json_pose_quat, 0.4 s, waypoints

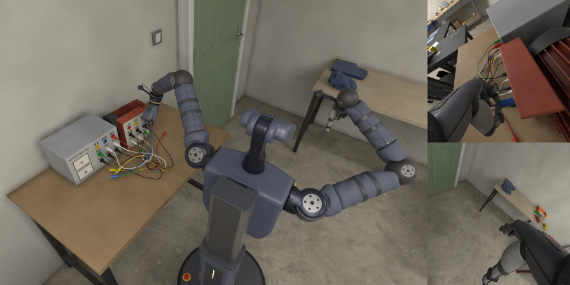R 505 -187 397, 0 0 -100, 100 0 0, 96, tips 15 -12 123, 21 106 124, 4 106 125, -13 107 122, -28 104 102. L 290 697 136, 18 14 -97, 98 10 20, 0, tips 16 -38 106, 19 -53 108, 7 -45 63, -10 -43 56, -22 -42 50. Base. Camera -583 -149 1107, 66 32 -68, 49 -87 7
{"right": {"position": [0.505, -0.187, 0.397], "rotation": [0.001, -0.707, -0.707, 0.000], "gripper": 0.096, "thumb": [0.015, -0.012, 0.123], "index": [0.021, 0.106, 0.124], "middle": [0.004, 0.106, 0.125], "ring": [-0.013, 0.107, 0.122], "little": [-0.028, 0.104, 0.102]}, "left": {"position": [0.290, 0.697, 0.136], "rotation": [0.022, 0.662, 0.741, 0.113], "gripper": 0.000, "thumb": [0.016, -0.038, 0.106], "index": [0.019, -0.053, 0.108], "middle": [0.007, -0.045, 0.063], "ring": [-0.010, -0.043, 0.056], "little": [-0.022, -0.042, 0.050]}, "base": [0.000, 0.000, 0.000]}

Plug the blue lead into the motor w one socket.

{"right": {"position": [0.506, -0.186, 0.397]}, "left": {"position": [0.293, 0.710, 0.135], "rotation": [0.020, 0.655, 0.747, 0.115], "thumb": [0.021, -0.062, 0.087], "index": [0.024, -0.030, 0.089], "ring": [-0.011, -0.043, 0.056]}}
